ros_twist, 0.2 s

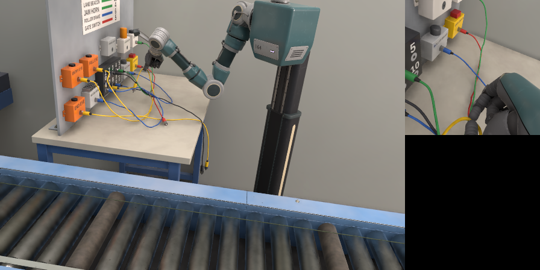R 361 -480 1006, 27 -25 -93, -68 -74 0, 0, tips 18 37 107, 19 52 108, 6 45 63, -11 43 56, -22 42 51. Base. Camera 1139 989 1486, -56 -71 -43, -81 58 9

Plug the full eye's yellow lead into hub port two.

twist: {linear: {x: -0.057, y: 0.015, z: 0.070}, angular: {x: 0.02, y: 0.00, z: -0.22}}
gripper: {position: 0.000}
thumb: {thumb_x: 0.000, thumb_y: 0.000, thumb_z: 0.000}
index: {index_x: 0.000, index_y: 0.000, index_z: 0.000}
middle: {middle_x: 0.000, middle_y: 0.000, middle_z: 0.000}
ring: {ring_x: 0.000, ring_y: 0.000, ring_z: 0.000}
little: {little_x: 0.000, little_y: 0.000, little_z: 0.000}
cmd_vel: {linear: {x: 0.000, y: 0.000}, angular: {z: 0.00}}
